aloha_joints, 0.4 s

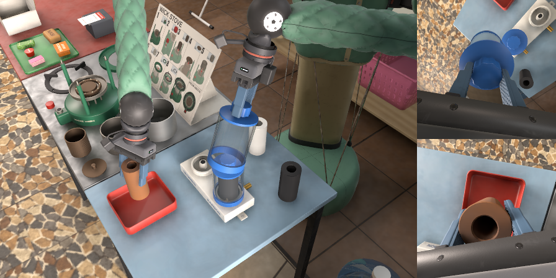R joints -54 135 31 88 -78 47 48, 919 -501 149, 33 -9 -94, -28 -96 0, 58. L joints 103 9 -81 79 -93 86 148, 858 -206 410, 31 -19 -93, -92 20 -34, 43. Torso joints 667. Base. Camera 1513 -63 1002, -66 -23 -72, -28 96 -5
[1.805, 0.154, -1.422, 1.374, -1.624, 1.504, 2.578, 0.39, -0.942, 2.350, 0.535, 1.530, -1.357, 0.819, 0.840, 0.52, 0.667, 0.000, 0.000, 0.000]

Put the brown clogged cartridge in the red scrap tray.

[1.806, 0.156, -1.421, 1.378, -1.625, 1.504, 2.580, 0.28, -0.955, 2.356, 0.526, 1.527, -1.369, 0.798, 0.856, 0.36, 0.667, 0.000, 0.000, 0.000]
